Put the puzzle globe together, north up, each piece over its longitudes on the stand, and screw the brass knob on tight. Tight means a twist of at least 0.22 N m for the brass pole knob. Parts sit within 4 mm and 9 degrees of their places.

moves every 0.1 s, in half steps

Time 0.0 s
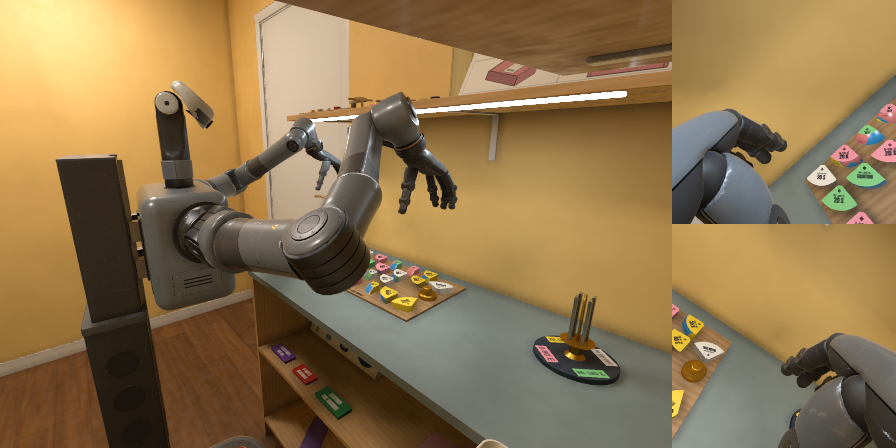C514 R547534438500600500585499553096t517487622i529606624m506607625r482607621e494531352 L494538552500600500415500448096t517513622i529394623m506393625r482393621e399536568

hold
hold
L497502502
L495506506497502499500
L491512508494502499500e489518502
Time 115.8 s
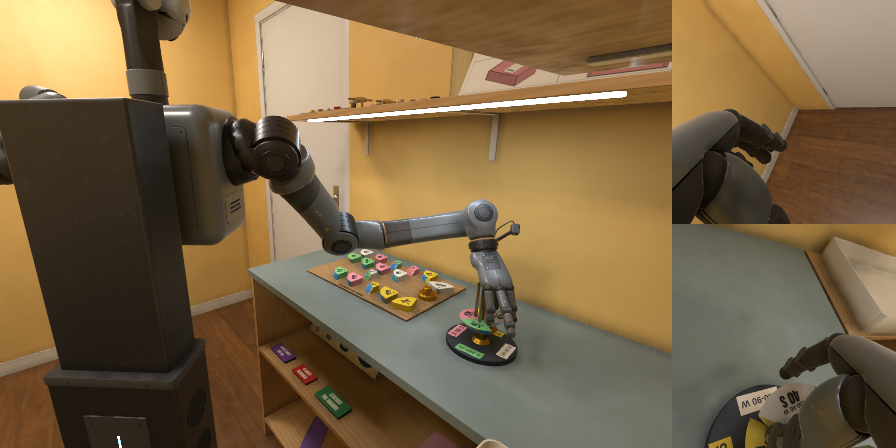C514 R591595429511598515494516401075t517536624i529601625m506653601r484589621e499555454 L307518512501600500494500400096t517513622i529394623m506393625r482393621e285512411

R500500500500492500500
R501500502500492500500r500499500
R499500503500492500500r500499501
R499500503500492500500r500499502
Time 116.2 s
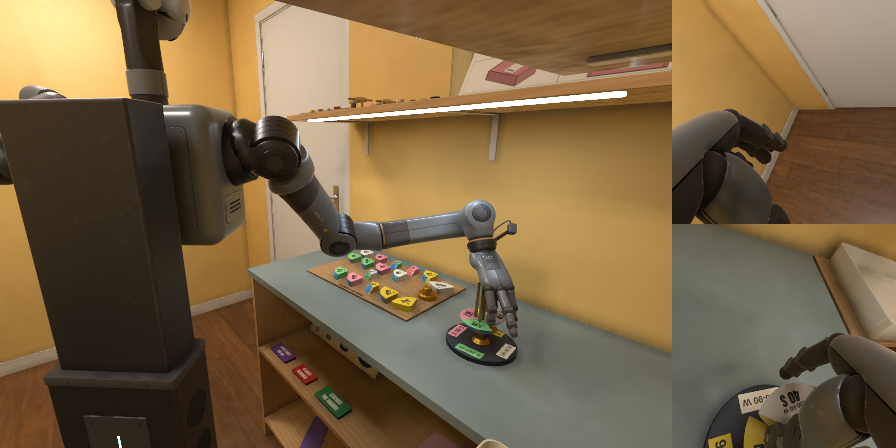C514 R591595429510598516500516401075t517536624i529601625m506653601r484589621e498556454 L307518512501600500494500400096t517513622i529394623m506393625r482393621e285512411

R501500502500490500500
R501500502500490500500
Rr500498500
R503502501499496498500r500498499
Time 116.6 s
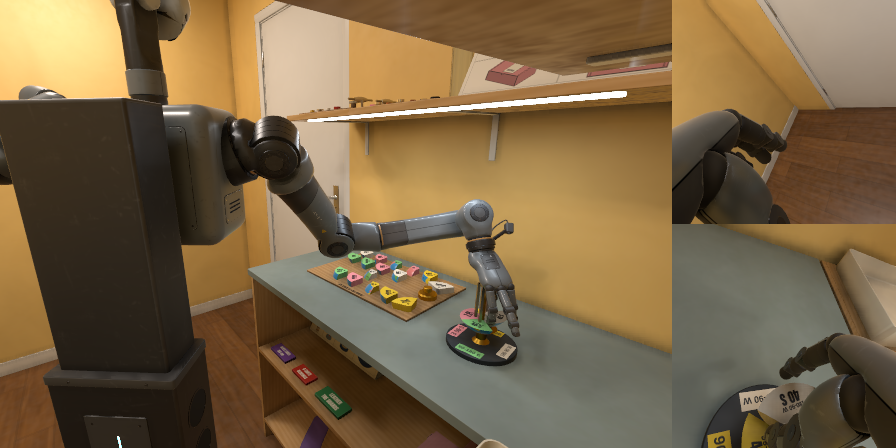C514 R591595429509598516505516401075t517536624i529601625m506653601r484589622e497557454 L307518512501600500494500400096t517513622i529394623m506393625r482393621e285512411

Rt500500499r500499498
Rr500499498
Rt501500498r500500498
R503500501500498500500t500499500r500500499
Rr500500501
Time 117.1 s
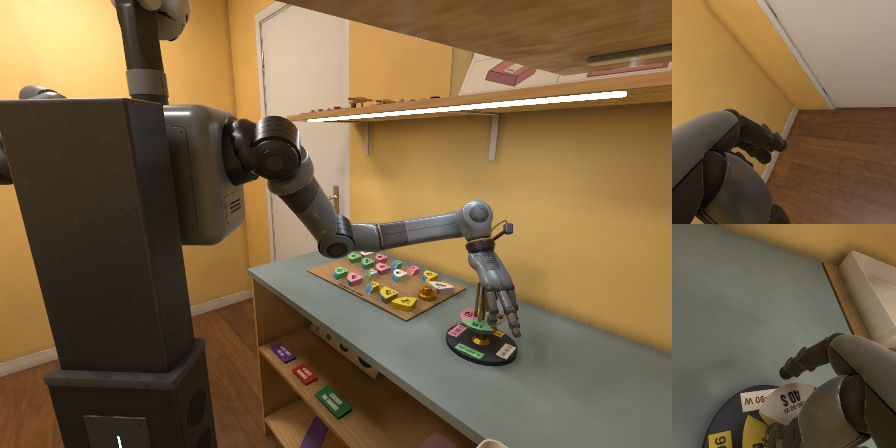C514 R591595429509598516506515401074t517536622i529601625m506653601r484589619e496557454 L307518512501600500494500400096t517513622i529394623m506393625r482393621e285512411

Rt500500501r500500502
R503498501494500499500r500497503
R503498501490502500500r500497503
R501500502483504500500
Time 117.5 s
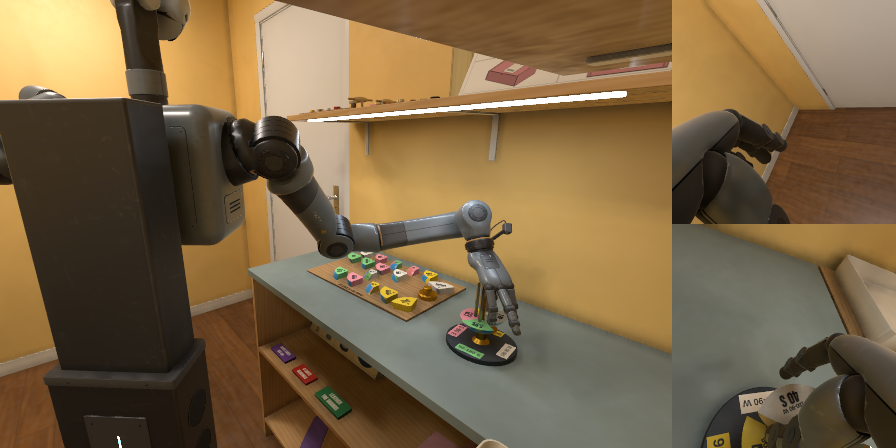C514 R591595429510599512505512401075t517536623i529601625m506653601r484588622e496557453 L307518512501600500494500400096t517513622i529394623m506393625r482393621e285512411

R501498502477506499500r500499500
R501498502476506500500r500500498
R503498501479506505500r499505497
R503500501486506512500r499505497
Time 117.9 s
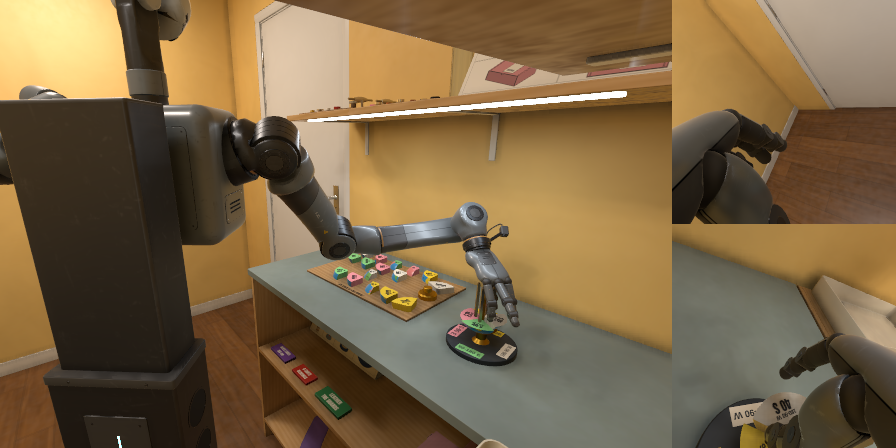C514 R591595429509599495501495400075t517536623i529602625m506653601r484588621e497557452 L307518512501600500494500400096t517513622i529394623m506393625r482393621e285512411

R503500501494504519500r500501499
R503500501499502523500
R504500499501502526500r500498501
R503500498501502526500
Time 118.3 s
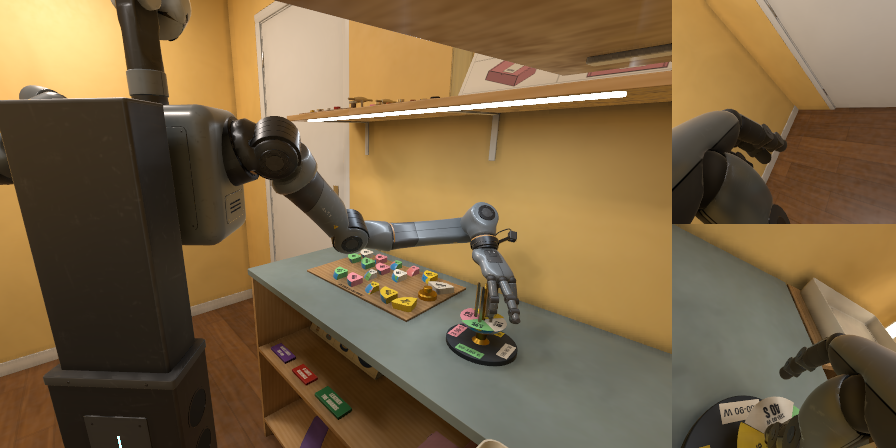C514 R591595429492599492499492400075t517536623i529602625m506653601r484590620e506553452 L307518512501600500494500400096t517513622i529394623m506393625r482393621e285512411

R502500499500502524500
R502500499500502522500
R502500499500500514500
R500500500502500506500
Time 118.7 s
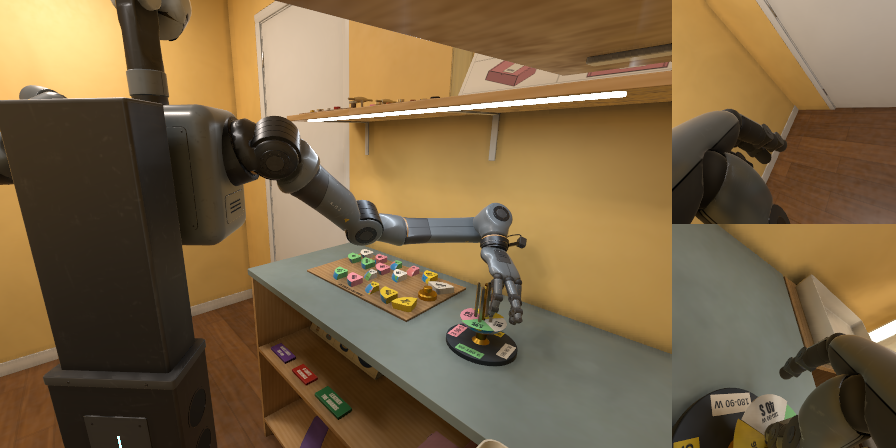C514 R591595429476597492500491400074t517536623i529602625m506653601r484589621e513547450 L307518512501600500494500400096t517513622i529394623m506393625r482393621e285512411

hold
R500500500500500500500
hold
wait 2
R500502500
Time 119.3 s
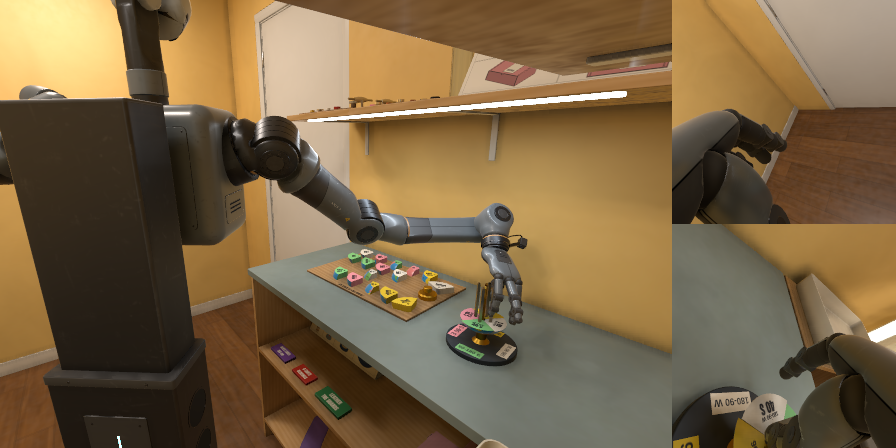C514 R591595429476597492500492400074t517536623i529602625m506653601r484589621e514547450 L307518512501600500494500400096t517513622i529394623m506393625r482393621e285512411

R500504500
R500506500
R500506500
R500504500
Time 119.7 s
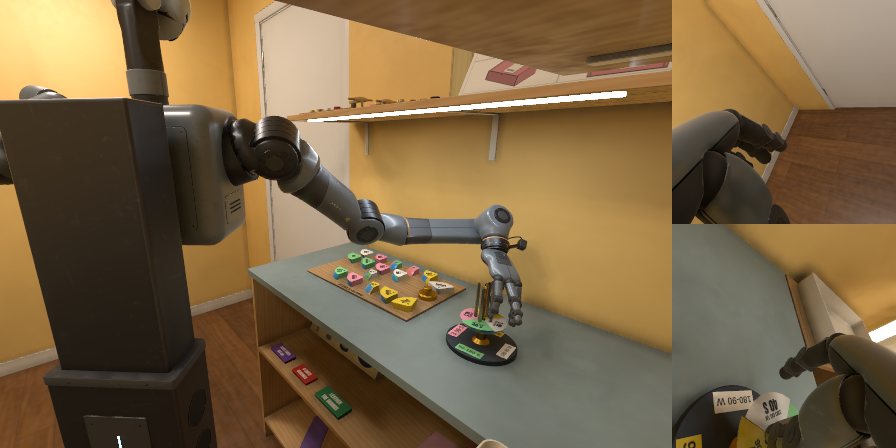C514 R591596429476597492500492400074t517536623i529602625m506653601r484589621e514547450 L307518512501600500494500400096t517513622i529394623m506393625r482393621e285512411

R500504500
R500504500
R500504500
hold
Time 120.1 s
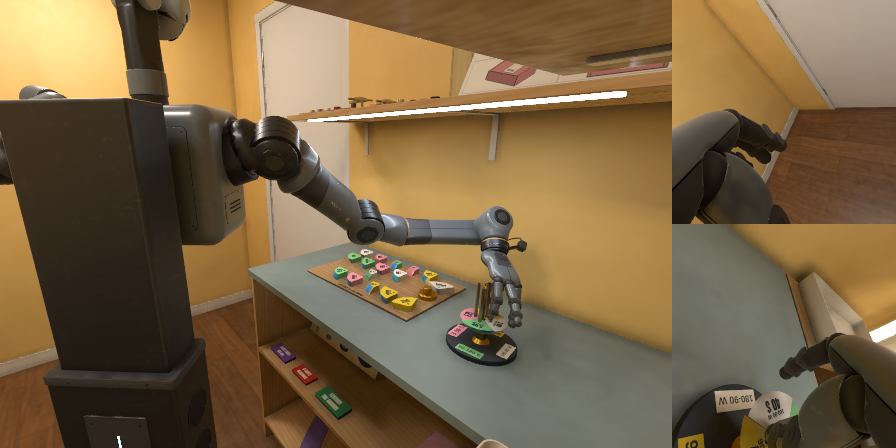C514 R591597429476597492500492400074t517536623i529602625m506653601r484589621e514547450 L307518512501600500494500400096t517513622i529394623m506393625r482393621e285512411

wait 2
R501500497
R501500497500502500500
R501500497500504500500
R501500497500506500500
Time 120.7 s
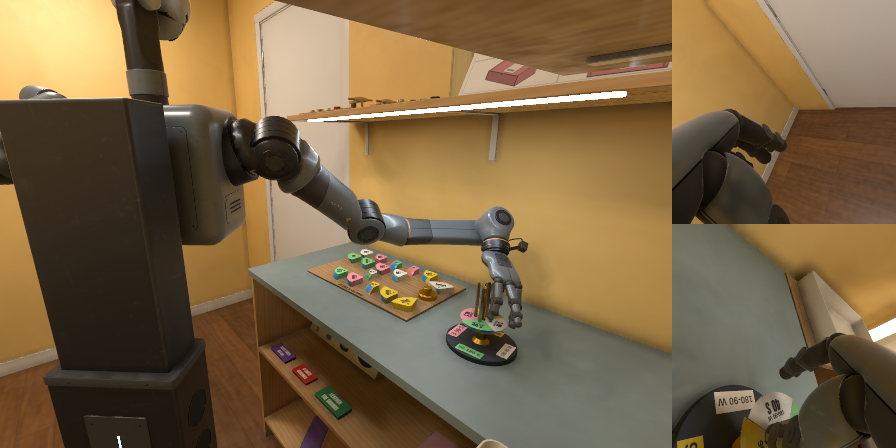C514 R591597429476597492498492400074t517536623i529602625m506653601r484589621e514547449 L307518512501600500494500400096t517513622i529394623m506393625r482393621e285512411

R501498497500508500500
R501498497500508500500
R502500499500508500500
R502500499500508500500
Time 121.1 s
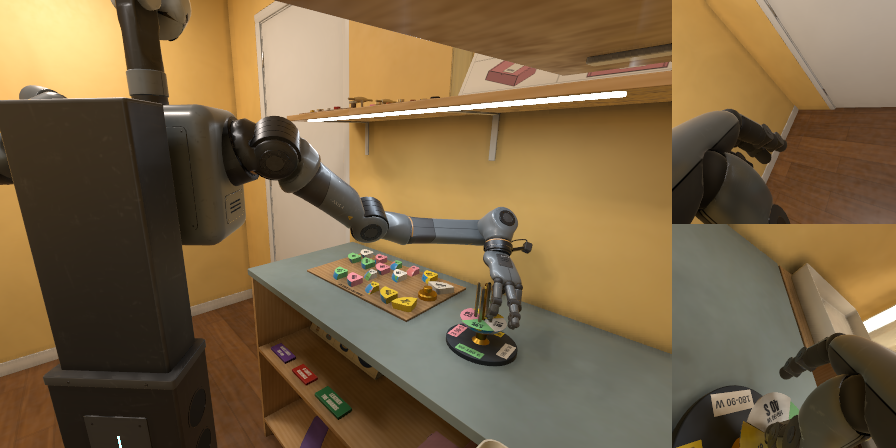C514 R591597428475597494492492401074t517536623i529602625m506653601r484589621e516545449 L307518512501600500494500400096t517513622i529394623m506393625r482393621e285512411

R502500499500508500500
R499500498500508500500
R499500498500508500500
R502500499500508500500
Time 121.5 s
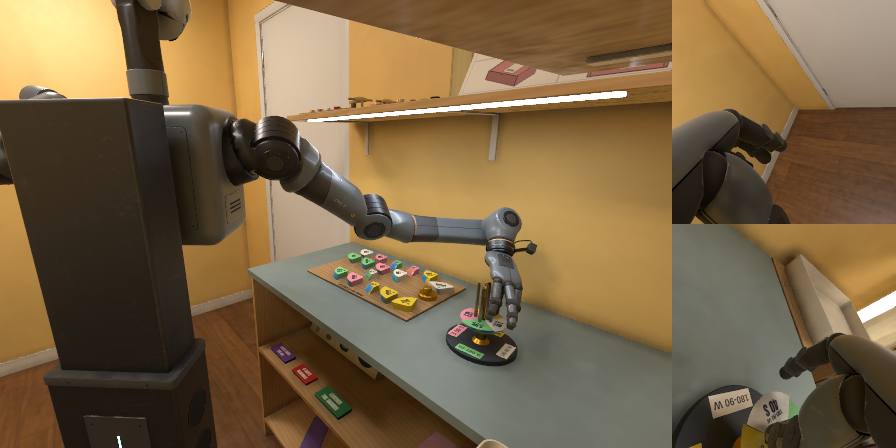C514 R591597428475597495486492401074t517536623i529602625m506653601r484589621e518543448 L307518512501600500494500400096t517513622i529394623m506393625r482393621e285512411

R502498499500508500500
R501500497500508500500
R501500497500508500500
R501500497500508500500
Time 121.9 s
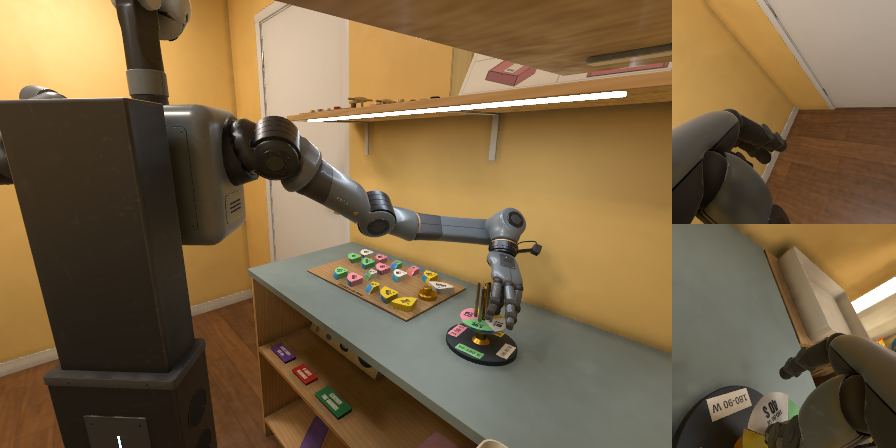C514 R592597427475597497480491402074t517536623i529602625m506653601r484589621e521541447 L307518512501600500494500400096t517513622i529394623m506393625r482393621e285512411

R502500499500508500500
R500500500500508500500
R499498498500508500500
R501500497500506500500
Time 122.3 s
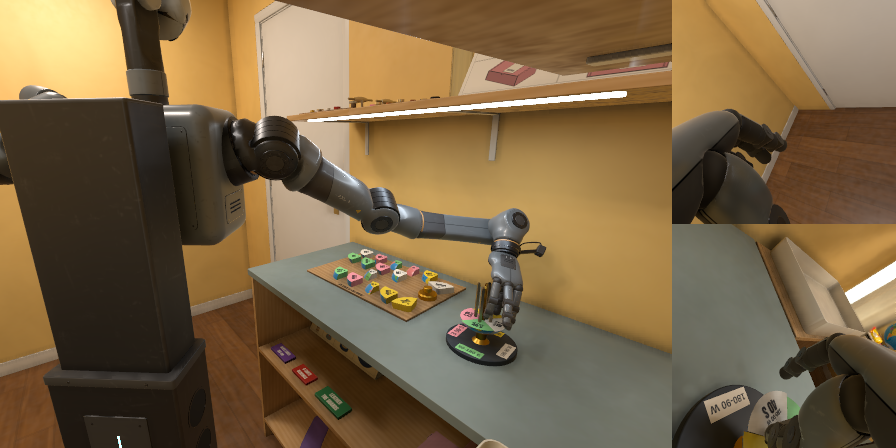C514 R592597427474597498474491404074t517536623i529602625m506653601r484589621e522539446 L307518512501600500494500400096t517513622i529394623m506393625r482393621e285512411

R503500498500508500500
R502500499500508500500
R501500497500508500500
R499500498500508500500
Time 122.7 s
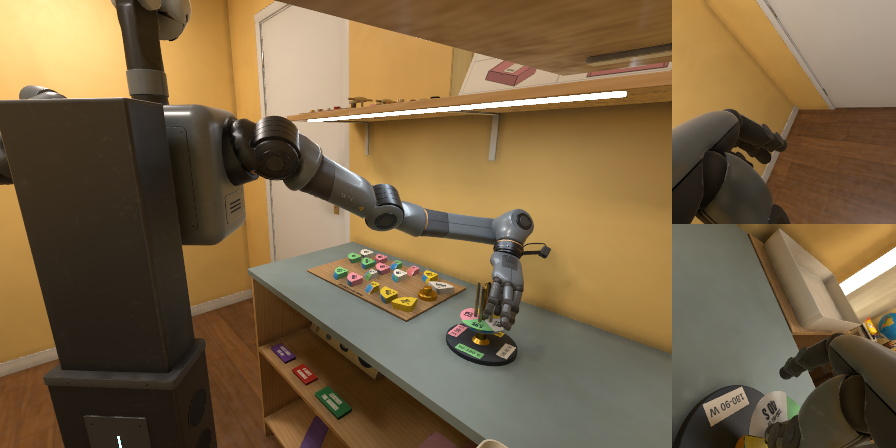C514 R592597427474597500468491406074t517536623i529602625m506653601r484589621e525537445 L307518512501600500494500400096t517513622i529394623m506393625r482393621e285512411

R499498498500506500500
R500500500500504500500
hold
hold
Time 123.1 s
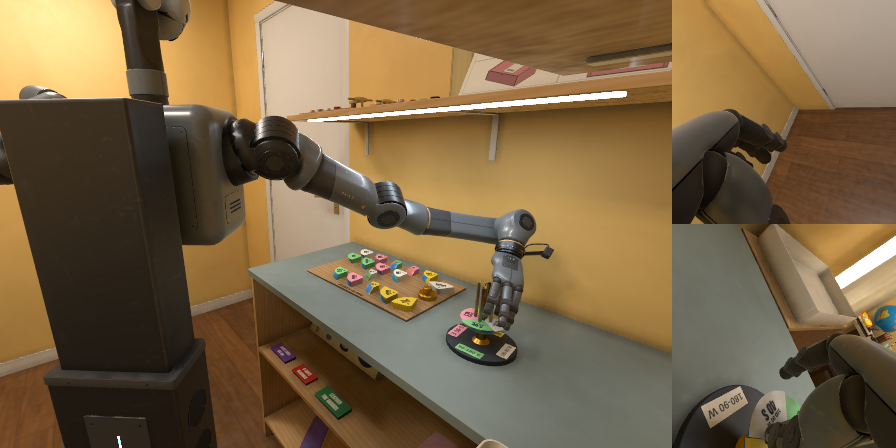C514 R592597427474597501465491407074t517536623i529602625m506653601r484589621e526535444 L307518512501600500494500400096t517513622i529394623m506393625r482393621e285512411

hold
R500490500
R500476500
R500458500
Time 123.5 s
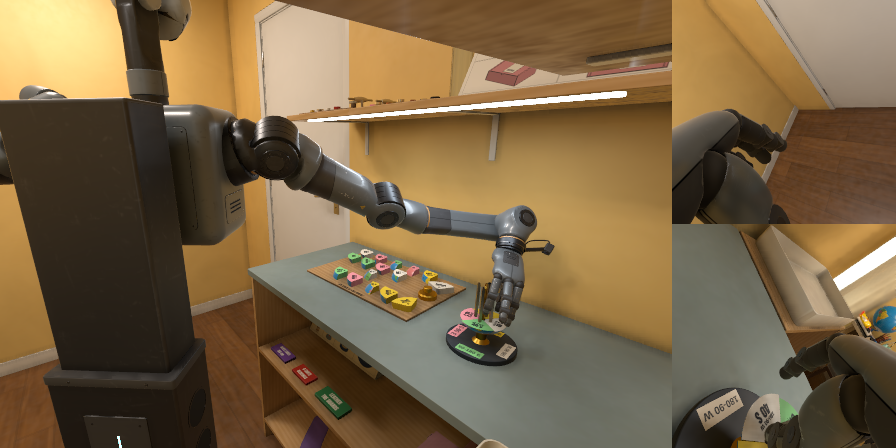C514 R592593427474597500465491407074t517536623i529602625m506653601r484589621e525536445 L307518512501600500494500400096t517513622i529394623m506393625r482393621e285512411

R500442500e493496522
R500426500e496482532
R498420501501498502500e494472538
R500428500500486500500e488478542
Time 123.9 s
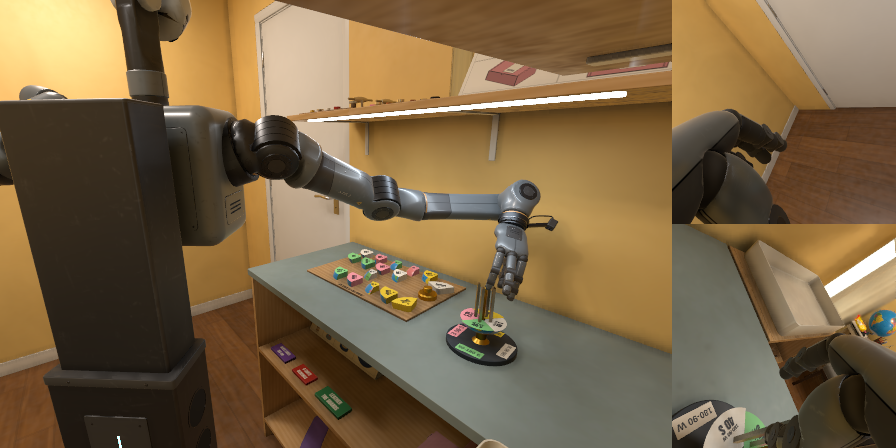C514 R592577427475597501467492406074t517536623i529602625m506653601r484589621e524533451 L307518512501600500494500400096t517513622i529394623m506393625r482393621e285512411

R502442499501474497500e476490546
R503462501501456497500e461510546
R503478501499440496500e446532542
R503490501499430496500e435546535
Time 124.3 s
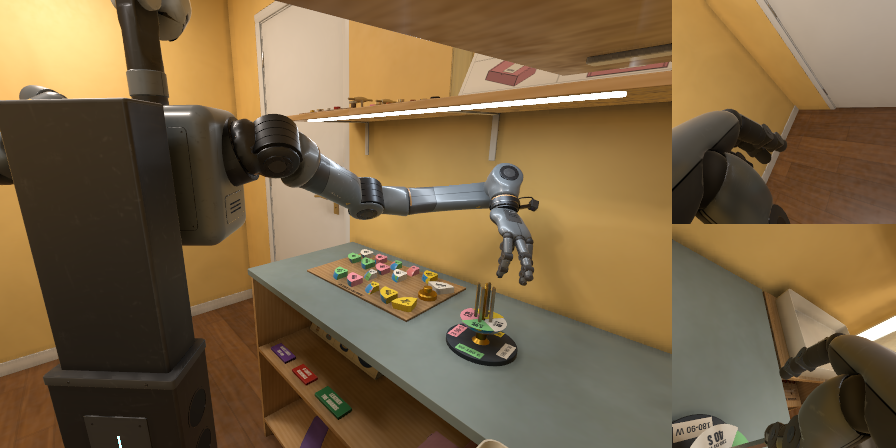C514 R593570426479597493504493400074t517536623i529602625m506653601r484589621e516534461 L307518512501600500494500400096t517513622i529394623m506393625r482393621e285512411

R504496499501422494500
R505500497504420495500e433556512
R505500497504420495500
R505500497504420495500
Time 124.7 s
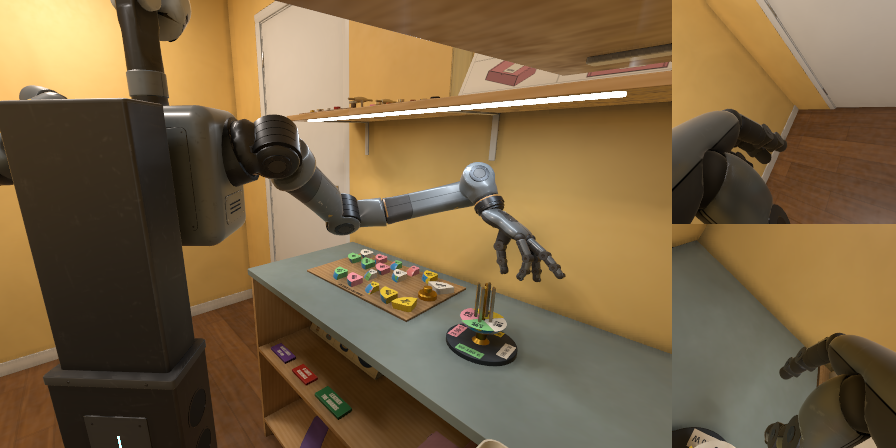C514 R595570426490598486560495421074t517536623i529602625m506653601r484589621e501546465 L307518512501600500494500400096t517513622i529394623m506393625r482393621e285512411

R504498495505422497500
R502498496504422499500
R505500497504420499500
R505500494504420499500
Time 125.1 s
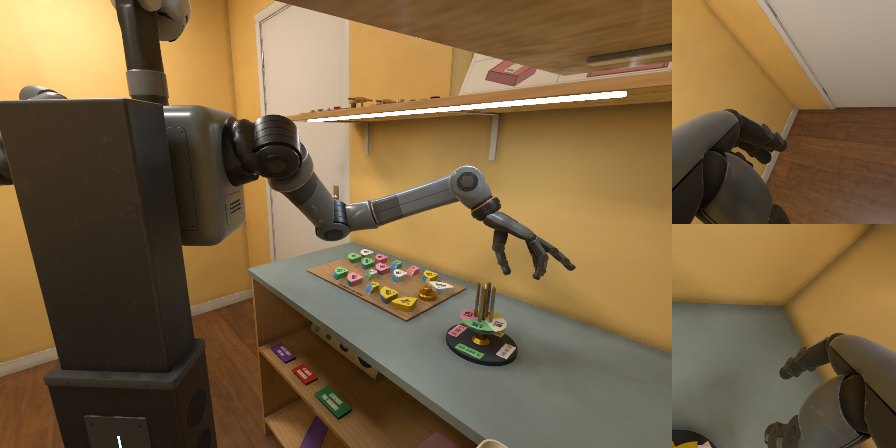C514 R596569425500599486595496470074t517536623i529602625m506653601r484589621e494550465 L307518512501600500494500400096t517513622i529394623m506393625r482393621e285512411

R505500494506422501500
R505500494507420503500
R505500494507418503500
R505502494505420504500
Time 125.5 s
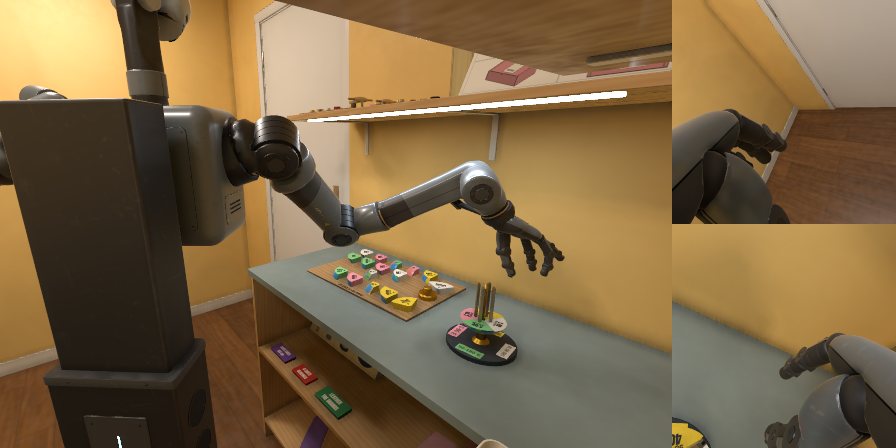C514 R597569424506600492596497529074t517536623i529602625m506653601r484589621e500551459 L307518512501600500494500400096t517513622i529394623m506393625r482393621e285512411

R508500494506420505500
R508500494505418507500
R507500495503420508500
R505502494504420509500
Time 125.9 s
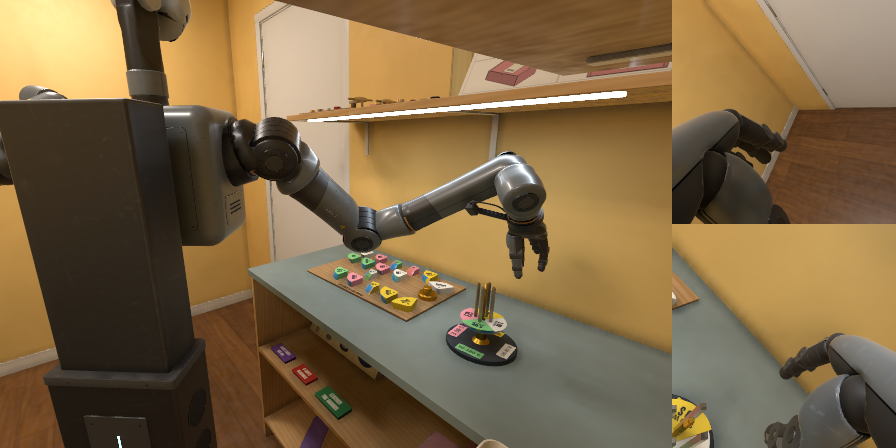C514 R599569423505600498561499579074t517536623i529602625m506653601r484589621e513551446 L307518512501600500494500400096t517513622i529394623m506393625r482393621e285512411

R505504494503422508500
R507510495500434507500
R505516497499446506500e521504415
R502532499501456504500e502522401
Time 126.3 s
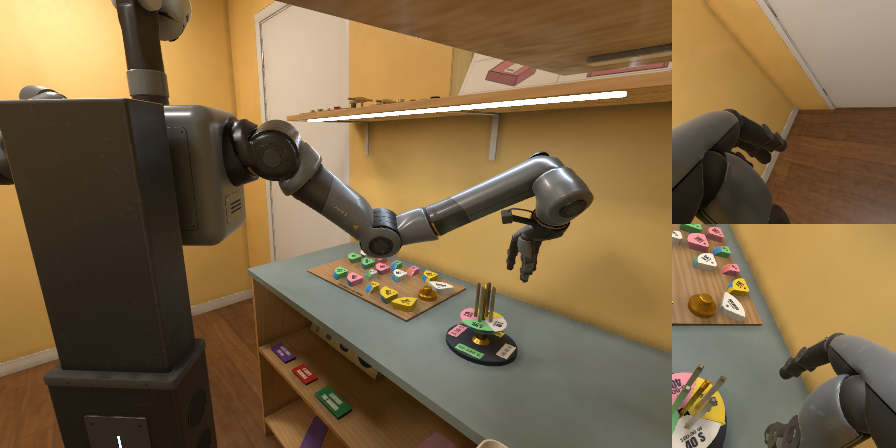C514 R601572423502600499517501598074t517536623i529602625m506653601r484589621e522549430 L307518513501600500494500400096t517513622i529394623m506393625r482393621e285512411

R498552497501468504500e497516429
R498566497502478503500
R500572500501486502500
R500568500500490500500
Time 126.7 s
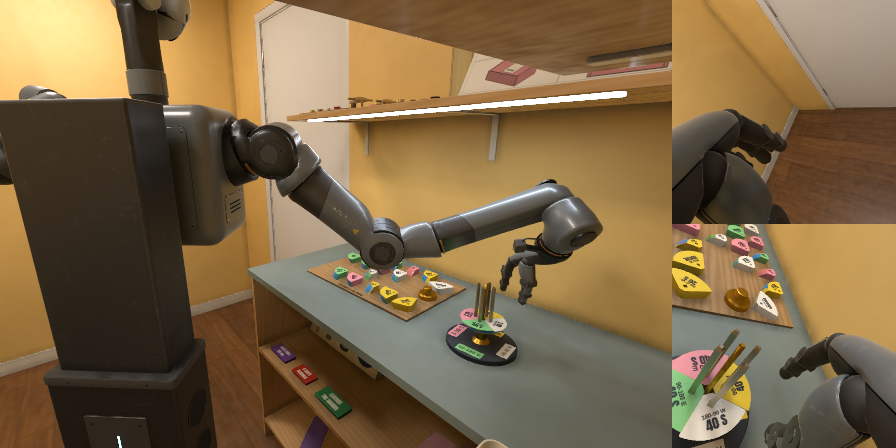C514 R600586423500600500502500600074t517536623i529602625m506653601r484589621e521551419 L307518512501600500494500400096t517513622i529394623m506393625r482393621e285512411

R500560500500492500500
R500544500500494500500
R499528498499496498500
R499514498
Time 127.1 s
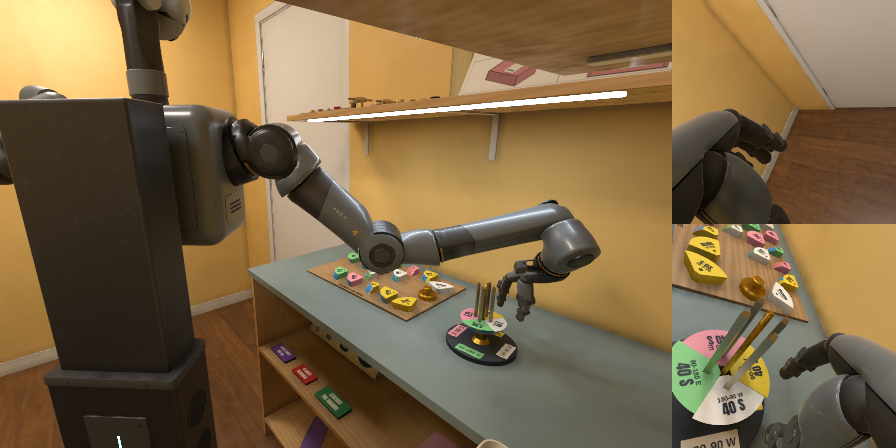C514 R600595422500600500497500600074t517536623i529602625m506653601r484589621e520552417 L307518512501600500494500400096t517513622i529394623m506393625r482393621e285512411

hold
hold
hold
R499506503
R498512504
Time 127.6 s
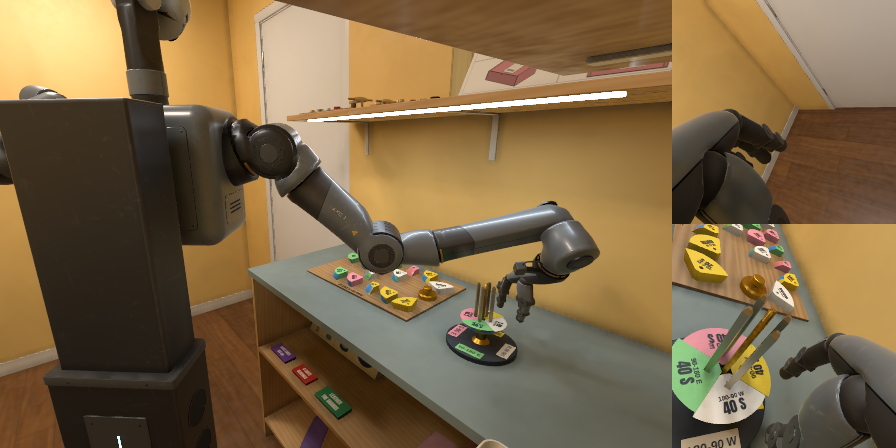C514 R600596423500600500497500600074t517536623i529602625m506653601r484589621e520552417 L307518512501600500494500400096t517513622i529394623m506393625r482393621e285512411

R498518504
R498520504
R497514502
R497506499
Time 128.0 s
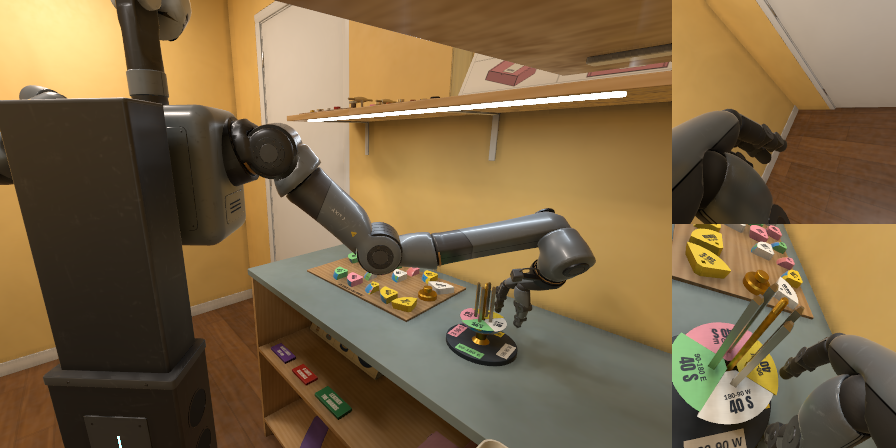C514 R600600423500600500497500600074t517536623i529602625m506653601r484589621e519553417 L307518512501600500494500400096t517513622i529394623m506393625r482393621e285512411

hold
hold
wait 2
R499500498
hold
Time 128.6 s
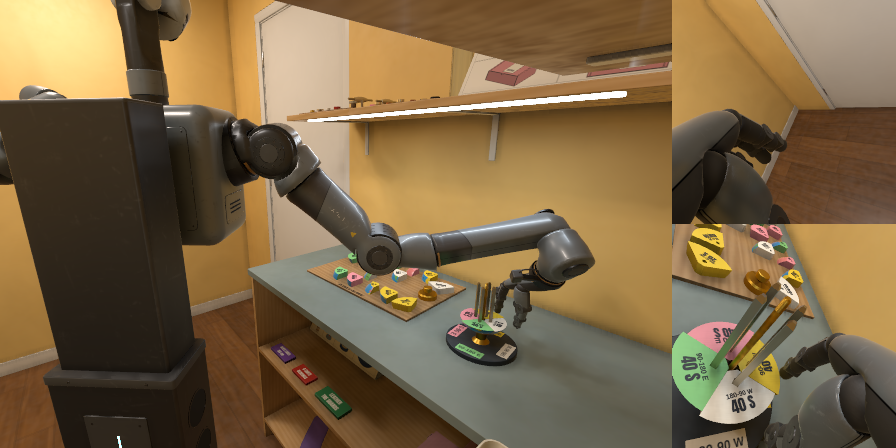C514 R600600423500600500497500600074t517536623i529602625m506653601r484589621e519553417 L307518512501600500494500400096t517513622i529394623m506393625r482393621e285512411

hold
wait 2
R498502501
Ri500498501
Ri500497501
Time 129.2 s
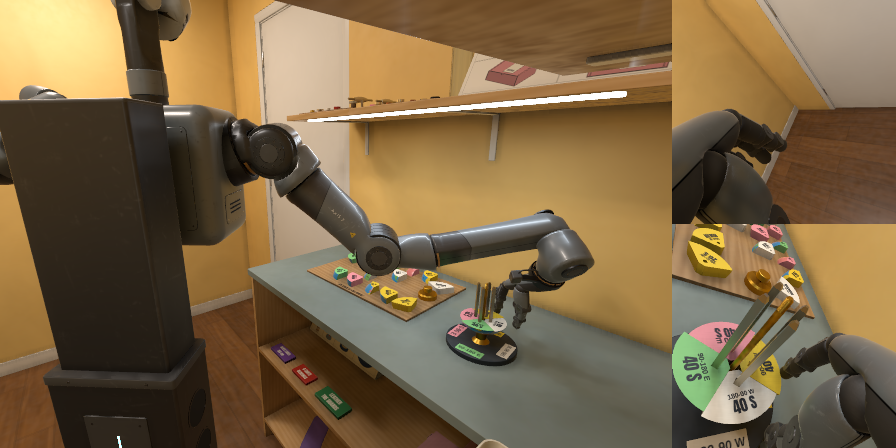C514 R599600423500600500497500600074t517536623i529602625m506653601r484589621e519553417 L307518512501600500494500400096t517513622i529394623m506393625r482393621e285512411

R499500498
hold
Ri500499500
Ri500501500
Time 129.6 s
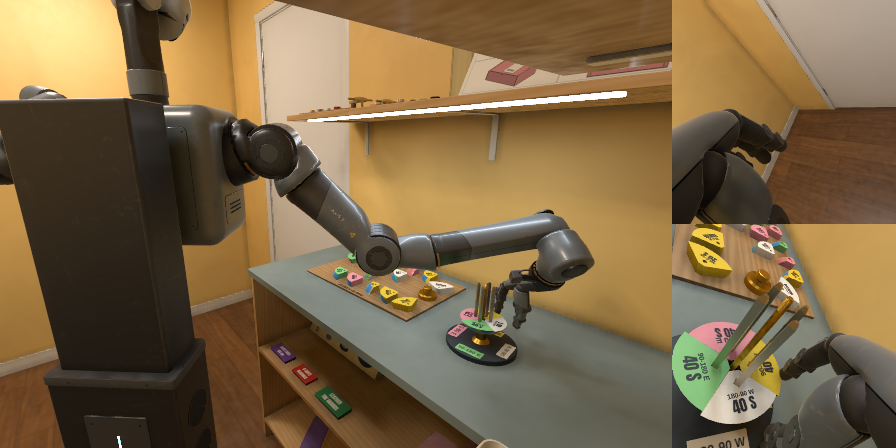C514 R599600423500600500497500600074t517536623i528600625m506653601r484589621e519553417 L307518512501600500494500400096t517513622i529394623m506393625r482393621e285512411

R500500500i500502499
hold
R500500500500498500500i501505498
R502500499i501507497
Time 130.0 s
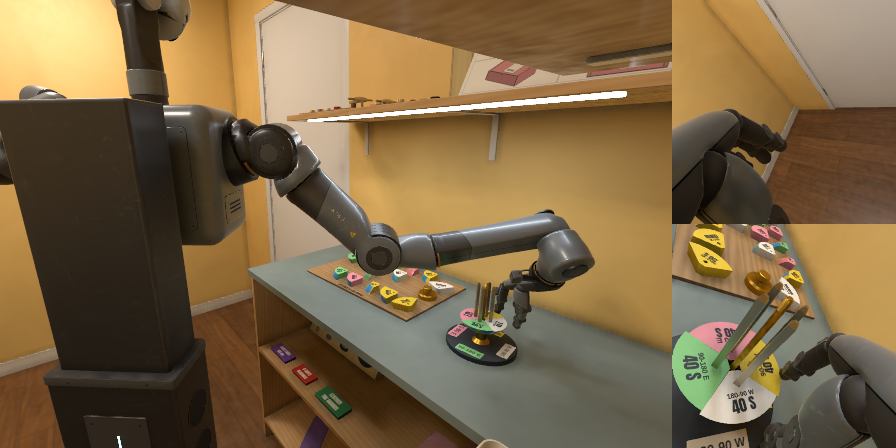C514 R599600423500600500497500600075t517536623i529602625m506653601r484589621e519553417 L307518512501600500494500400096t517513622i529394623m506393625r482393621e285512411

R502500496
R502500496i501507497
R501500494i501505498
R501500494i500502499
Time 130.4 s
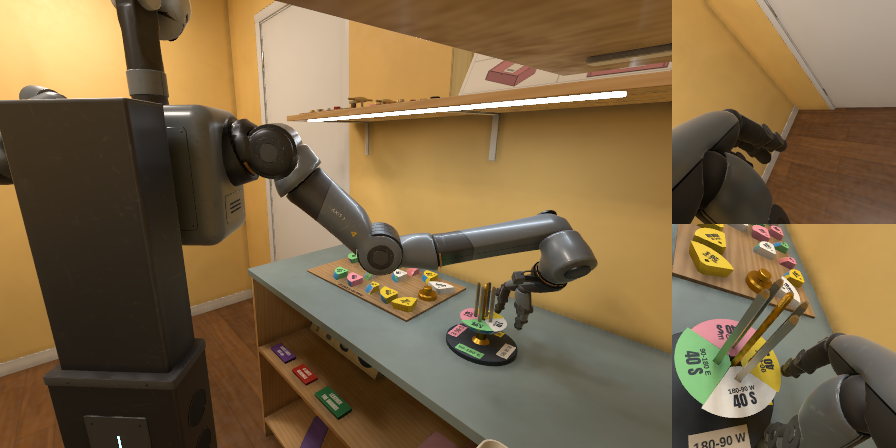C514 R600600422500600500497500600076t517536623i529605624m506653601r484589621e519553416 L307518512501600500494500400096t517513622i529394623m506393625r482393621e285512411

R502500496i500499500
Ri500501500
R501500497i501507497
Ri501507497
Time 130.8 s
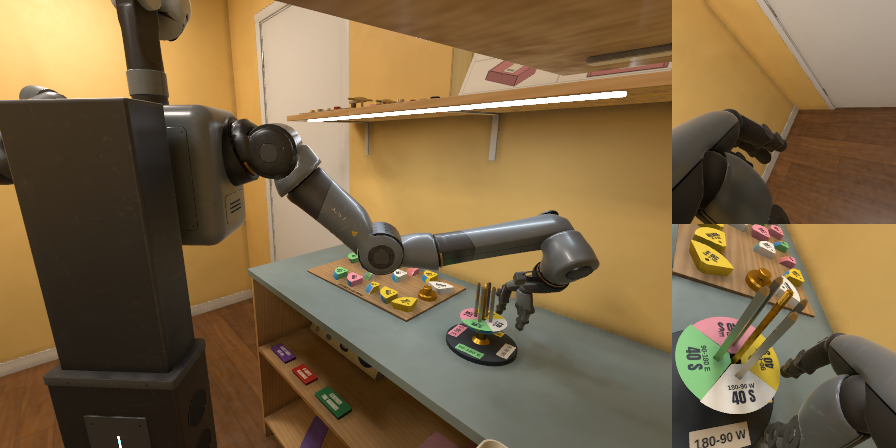C514 R600600421500600500497500600076t517536623i529605624m506653601r484589621e520552416 L307518512501600500494500400096t517513622i529394623m506393625r482393621e285512411

Ri501506498
Ri500502499
Ri500499500
R503494501i500497501
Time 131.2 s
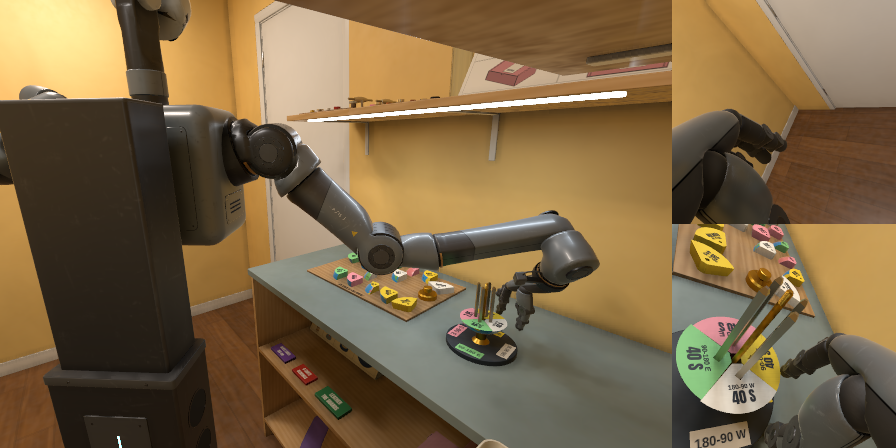C514 R600600421500600500497500600075t517536623i529602625m506653601r484589621e520552416 L307518512501600500494500400096t517513622i529394623m506393625r482393621e285512411

R504484499i500501500
R508464497i500504499
R511444495i500502499
R512426496i500499500e520478508
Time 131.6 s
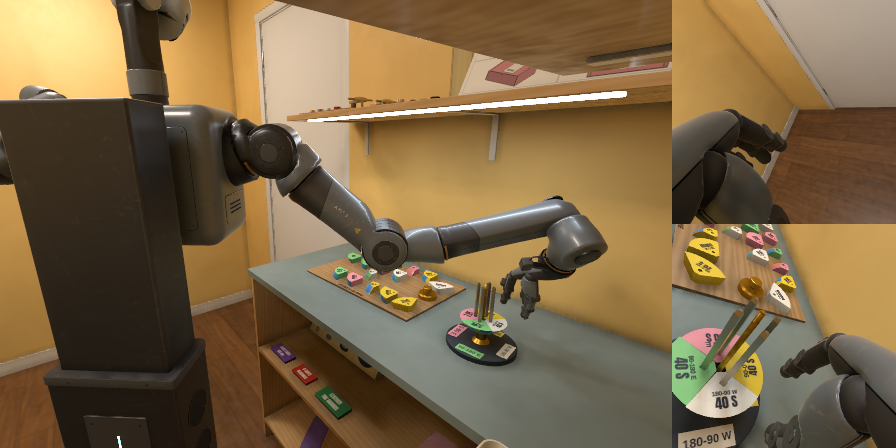C514 R602591421500600500497500600075t517536623i529602625m506653601r484589621e522550415 L307518512501600500494500400096t517513622i529394623m506393625r482393621e285512411

R508416502
R498422521500498500500i500503499
R486438546498494501500e497504509
R469464575499490503500e480524499
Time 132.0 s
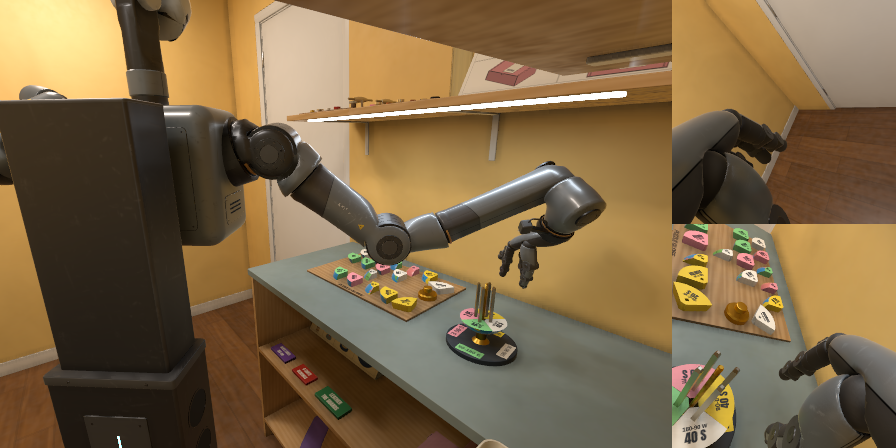C514 R601575428500600499494501600074t517536623i529601625m506653601r484589621e524548418 L307518512501600500494500400096t517513622i529394623m506393625r482393621e285512411

R454484595499488503500e468536500
R447498607498488501500e464538493
R446508615498486501500e466532479
R444520616499486503500e474522469
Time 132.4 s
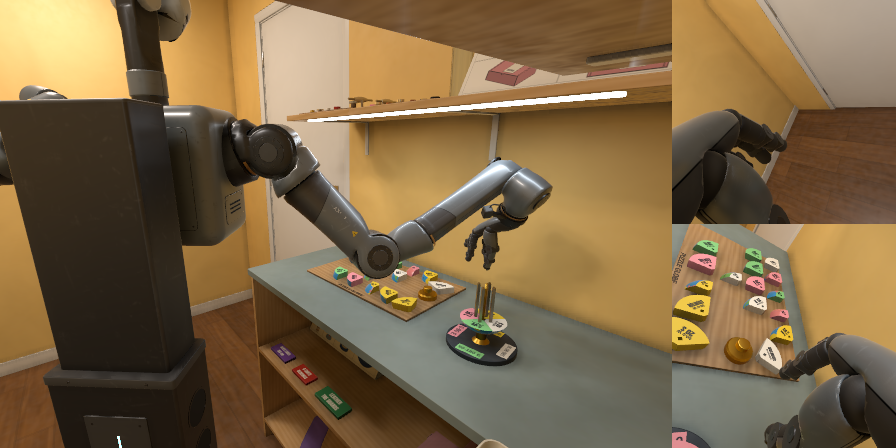C514 R589575452500600497484503599075t517536623i529602625m506653601r484589621e517556416 L307518512501600500494500400096t517513622i529394623m506393625r482393621e285512411

R444528616501486502500e485512464
R443534615501486502500e491506472
R442540613501486502500e491508504
R443540612501488502500
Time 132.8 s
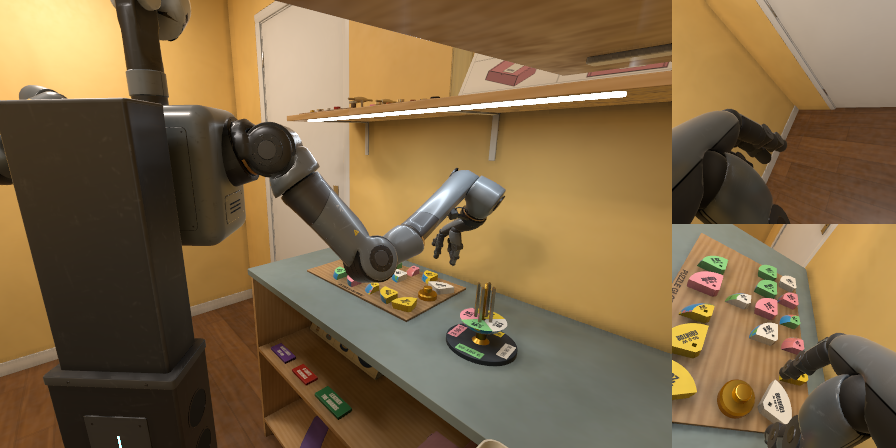C514 R576582476499600496473504596075t517536623i529602625m506653601r484589621e514558412 L307518512501600500494500400096t517513622i529394623m506393625r482393621e285512411

R446538615501488502500
R446538615498486501500
R446538612498486501500
R447536610500488500500
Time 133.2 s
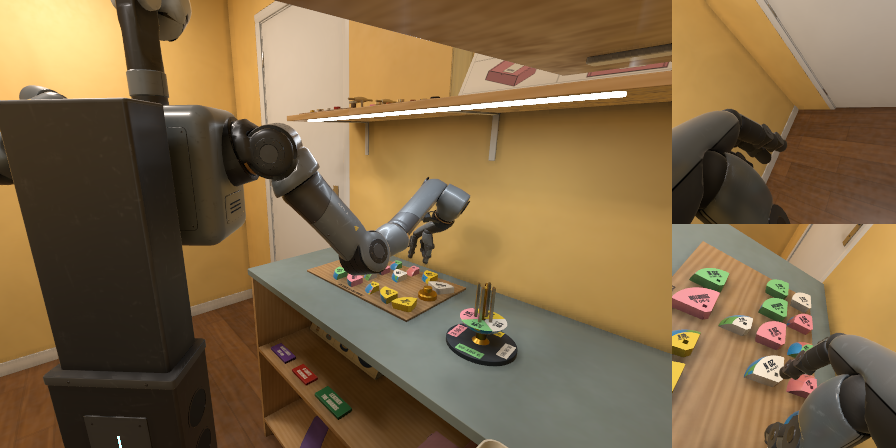C514 R564590502499600494464505593075t517536623i529602625m506653601r484589621e512558424 L307518512501600500494500400096t517513622i529394623m506393625r482393621e285512411

R445536611500488500500
R445536611500486500500
R447536610500486500500
R453532598499488498500
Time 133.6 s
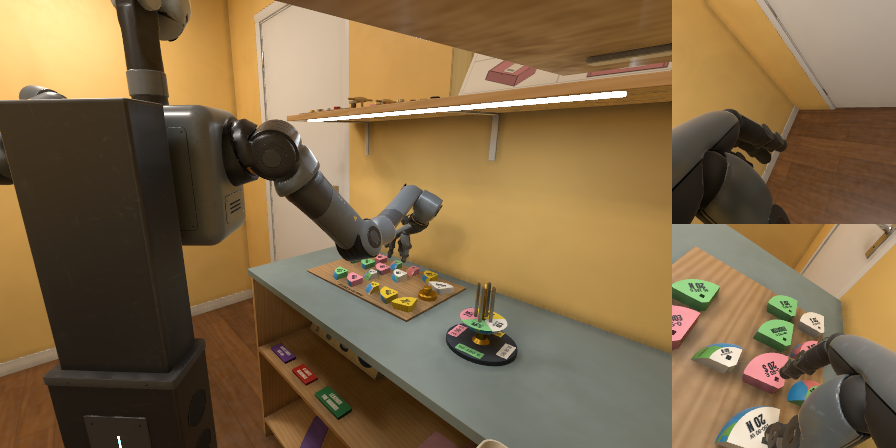C514 R552598526499600493454506589075t517536623i529602625m506653601r484589621e510556440 L307518512501600500494500400096t517513622i529394623m506393625r482393621e285512411

R462526582499492498500
R474518557502494499500
R484510533
R493504515503498501500i500501500
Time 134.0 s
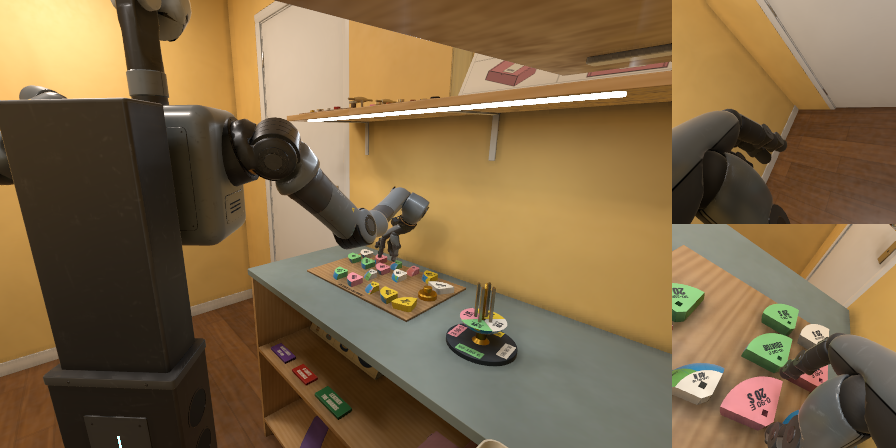C514 R547602537500600493451507587075t517536623i529602625m506653601r484589621e509551450 L307518512501600500494500400096t517513622i529394623m506393625r482393621e285512411

R498500504
R500500500500500500500
Ri500499500
Rt500492500i500502499r499509500
Rt500485500i500501499
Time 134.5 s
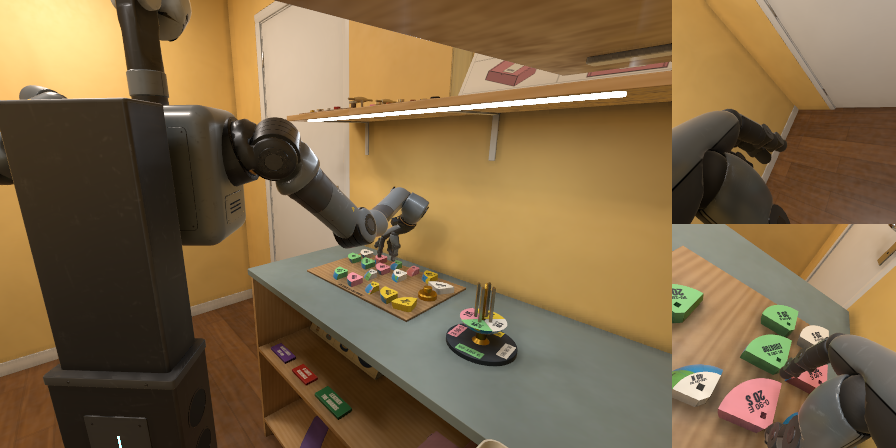C514 R547602537500600493451506587076t517535623i529602625m506653601r483591621e508551451 L307518512501600500494500400096t517513622i529394623m506393625r482393621e285512411

Rt500487500i500499500
Ri500496501r500502500
Ri499495501
hold
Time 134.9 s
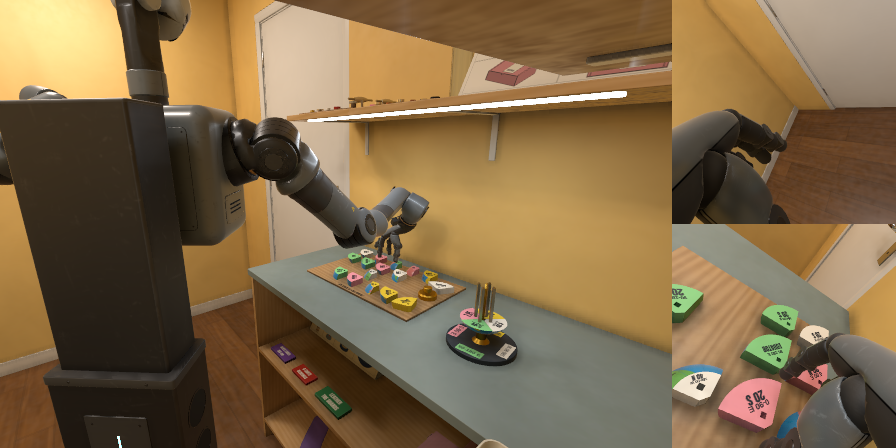C514 R547602537500600493451506587088t517522623i528600625m506653601r483598621e508551451 L307518512501600500494500400096t517513622i529394623m506393625r482393621e285512411

Ri500497500
hold
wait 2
R492506498
R481514496
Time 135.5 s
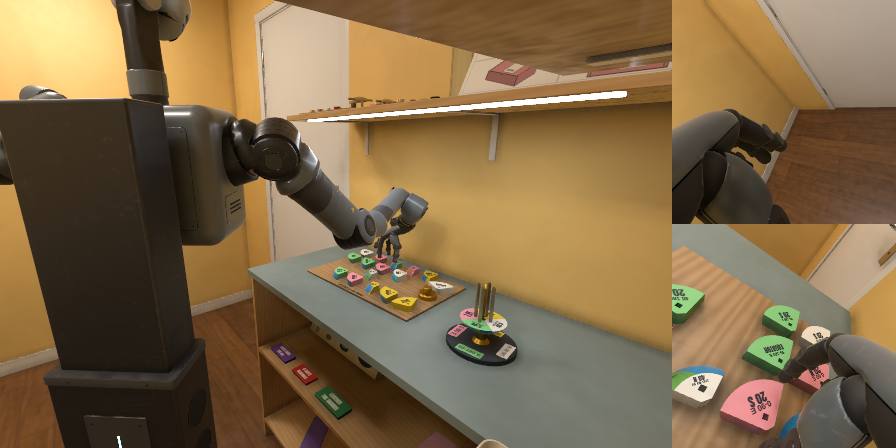C514 R545603537500600493451506587086t517522623i528597625m506653601r483598621e508552451 L307518512501600500494500400096t517513622i529394623m506393625r482393621e285512411

R471524496
R469530497
R479534498
R492532498
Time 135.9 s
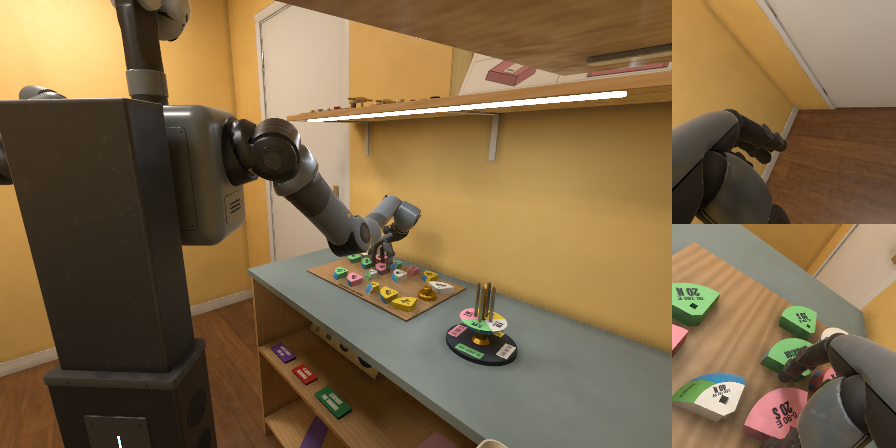C514 R540610536500600493451506587086t517522623i528597625m506653601r483598621e505556448 L307518512501600500494500400096t517513622i529394623m506393625r482393621e285512411

R500524500
R500514500
R500506500
hold
